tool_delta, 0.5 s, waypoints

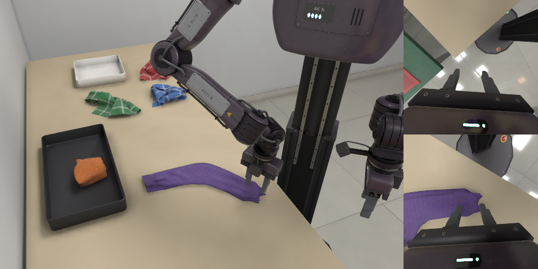R 167 760 765, -7 100 5, 81 9 -57, 44. L 391 622 565, 0 100 0, 39 0 92, 52. Base. Camera 803, 0 60 80, 100 0 0

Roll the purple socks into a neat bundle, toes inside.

R499505528501499499500 B500500500
